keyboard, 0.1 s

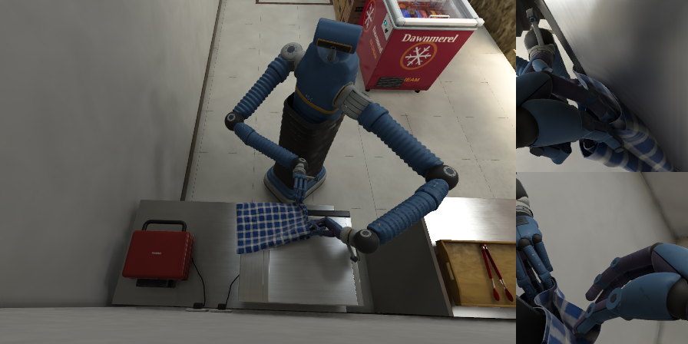R 188 1050 421, -20 14 -97, -3 -99 -14, 24, tips 15 22 144, 23 61 142, 6 61 142, -11 61 137. L 202 1025 262, -93 34 -11, -4 -42 -90, 0, tips 15 -38 144, 23 -51 142, 1 -43 141, -10 -35 58. Camera 2267, 0 88 48, 100 0 0

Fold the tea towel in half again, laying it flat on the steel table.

R> f1
